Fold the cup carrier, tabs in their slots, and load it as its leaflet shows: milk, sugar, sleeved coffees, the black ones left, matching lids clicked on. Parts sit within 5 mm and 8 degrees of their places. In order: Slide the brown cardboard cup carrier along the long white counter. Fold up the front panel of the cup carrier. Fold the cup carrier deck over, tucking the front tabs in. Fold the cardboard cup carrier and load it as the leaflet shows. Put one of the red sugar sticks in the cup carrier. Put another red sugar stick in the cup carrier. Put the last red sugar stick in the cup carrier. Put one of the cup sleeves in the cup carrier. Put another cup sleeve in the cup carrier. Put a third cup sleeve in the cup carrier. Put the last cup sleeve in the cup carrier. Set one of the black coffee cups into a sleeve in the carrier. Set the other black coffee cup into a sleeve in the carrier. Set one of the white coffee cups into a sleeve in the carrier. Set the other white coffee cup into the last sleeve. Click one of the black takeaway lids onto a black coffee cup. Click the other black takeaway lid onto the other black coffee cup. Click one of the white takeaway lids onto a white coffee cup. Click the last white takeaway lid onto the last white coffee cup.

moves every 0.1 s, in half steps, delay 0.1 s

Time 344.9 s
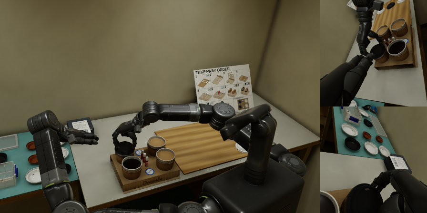C531 R478703500499600500404499528063t515508624i523587625m506585625r490540562l478540556e580658501 L438679450500600500447500415030t556396575i526357596m504347602r482355597l460377585e455668374

R504536499
hold
hold
R504516499t500503500m500499500
R504498501t500499500m500499500
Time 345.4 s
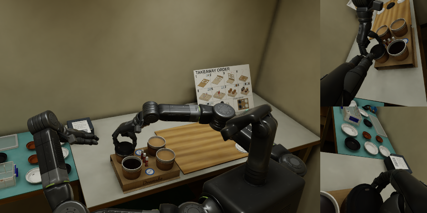C531 R478703499499600500404499528063t514507624i523586625m506585625r490540562l478540556e580659501 L439679450500600500447500415030t556396575i526357596m504347602r482355597l460377585e455668374

R507480502i500501500m500501500
R517464507t500498500i500502500m500502500
R542454517t500497500i500503500m500504500
R568458529t500492500i500508500m500509500r500500502l500500502e555474533
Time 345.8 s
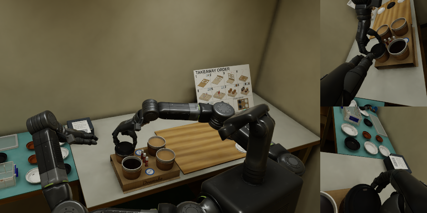C531 R478700500500600500404500528065t514506624i523587625m506586625r490540562l478540556e581657501 L438679451500600500448500415030t556396575i526357596m504347602r482355597l460377585e455668374

R589472540500502500500t501490500i500509500m500510500l500499503e578480544
R600486547r500500502e589490546
R605500549r500500502e597502546
R605504549500502500500t500500501m500501501r500500502l501500501e597508539
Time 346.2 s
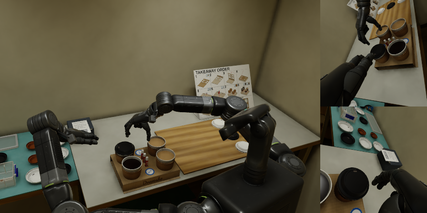C531 R494695508500600500404500529085t515497624i523597625m506596625r490540564l478539558e596653510 L438679451500600500448500415030t556396575i526357596m504347602r482355597l460377585e455668374

R605510549e599510532
R605506549
R605508549
R603508550499502498500
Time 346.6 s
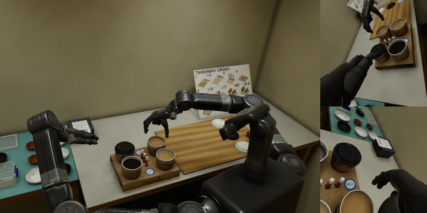C531 R515696518499600501404499530086t515496625i523597625m506597626r490540565l479539559e618655517 L438679451500600500448500415030t556396575i526357596m504347602r482355597l460377585e455668374

R603510550
R605510549e596514499
R605508549498502501500e595514493
R603506550e593516488
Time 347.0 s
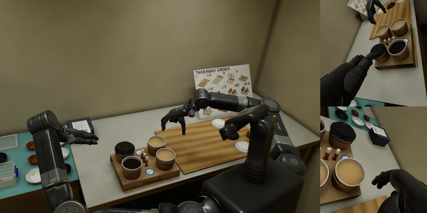C531 R536698528500600501405500530086t515497625i523597625m506597626r490540566l479539559e638659519 L438679451500600500448500415030t556396575i526357596m504347602r482355597l460377585e455668374

R606508551499502498500e588516483
R605508549499502498500
R603508550
R603508550500502500500
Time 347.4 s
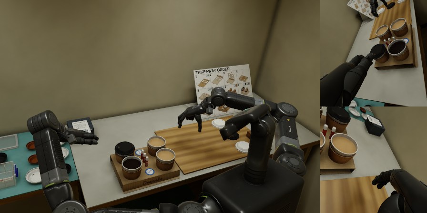C531 R557700539500600500405500532086t515497625i523597625m506597626r490540566l479539559e656662516 L438679451500600500448500415030t556396575i526357596m504347602r482355597l460377585e455668374

R605508549
R605508549500502500500
R605508549
R602510548499502498500e550504469
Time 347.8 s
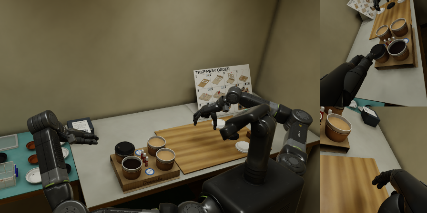C531 R578702549499600500406499533086t515497625i523597625m506597626r490540566l479539559e671666510 L438679451500600500448500415030t556396575i526357596m504347602r482355597l460377585e455668374

R602508548
R603508550500502500500
R602514548500502500500
R598520547
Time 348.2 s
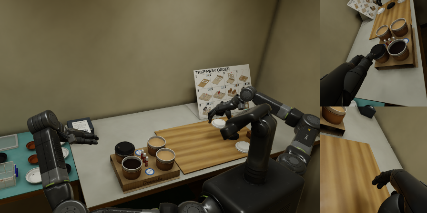C531 R599704559500600500406500534086t515497625i523597625m506597626r490540566l479539559e680668504 L438679451500600500448500415030t556396575i526357596m504347602r482355597l460377585e455668374

R587530541500502500500
R572536534
R548538521
R525534510
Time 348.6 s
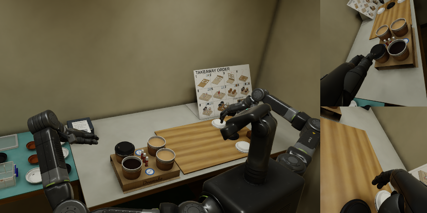C531 R617710568499600500406500535086t515497625i523597625m506597626r490540566l479539559e685670500 L438679451500600500448500415030t556396575i526357596m504347602r482355597l460377585e455668374

R509522501
hold
hold
hold
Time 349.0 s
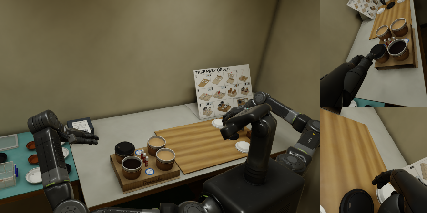C531 R620715570500600500406500535086t515497625i523597625m506597626r490540566l479539559e686672499 L438679451500600500448500415030t556396575i526357596m504347602r482355597l460377585e455668374

hold
hold
R499496498
R497496497
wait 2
R501498497
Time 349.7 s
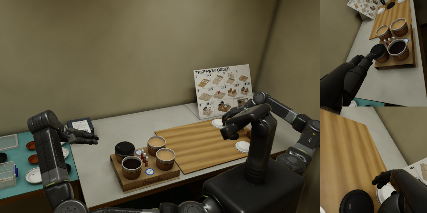C531 R619715569500600500406500535086t515497625i523597625m506597626r490540566l479539559e686671499 L438679451500600500448500415030t556396575i526357596m504347602r482355597l460377585e455668374

hold
R501502497
R501518497
R502536499
R502542499
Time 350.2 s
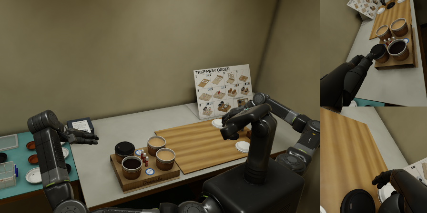C531 R619718569500600500406500535086t515497625i523597625m506597626r490540566l479539559e686672499 L438679451500600500448500415030t556396575i526357596m504347602r482355597l460377585e455668374

R501538497
R501526497
R501516497
hold
